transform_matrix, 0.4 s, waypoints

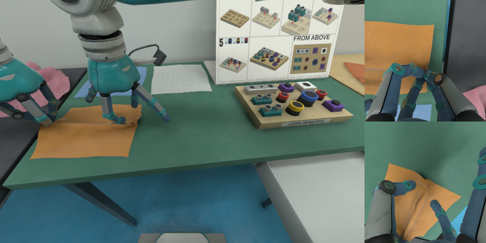R 392 124 826, 2 4 -100, -96 29 -1, 37, tips 0 -29 122, 95 0 110, 0 21 122, -95 0 109. L 374 300 821, 1 3 -100, -77 64 2, 0, tips 0 2 124, 11 0 115, 0 -5 123, -7 0 123. Base. Head 0 46. Camera 157 0 1038, 70 0 -72, 0 -100 0
right matrix: -0.285 -0.958 0.017 0.392 -0.958 0.285 0.039 0.124 -0.042 -0.006 -0.999 0.826; gripper: 0.037; thumb: 0.000 -0.029 0.122; index: 0.095 0.000 0.110; middle: 0.000 0.021 0.122; ring: -0.095 0.000 0.109
left matrix: -0.640 -0.768 0.007 0.374 -0.768 0.640 0.032 0.300 -0.029 0.015 -0.999 0.821; gripper: 0.000; thumb: 0.000 0.002 0.124; index: 0.011 0.000 0.115; middle: 0.000 -0.005 0.123; ring: -0.007 0.000 0.123
base: 0.000 0.000 0.000
head: 0.000 0.801

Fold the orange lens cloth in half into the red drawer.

right matrix: -0.173 -0.985 0.010 0.391 -0.983 0.173 0.057 0.127 -0.057 0.000 -0.998 0.825; gripper: 0.040; thumb: 0.000 -0.027 0.124; index: 0.097 0.000 0.109; middle: 0.000 0.027 0.124; ring: -0.097 0.000 0.108
left matrix: -0.640 -0.769 0.007 0.374 -0.768 0.640 0.032 0.300 -0.029 0.015 -0.999 0.820; thumb: 0.000 -0.025 0.103; index: 0.000 0.000 0.109; middle: 0.000 0.028 0.093; ring: 0.026 0.000 0.094
head: -0.002 0.801
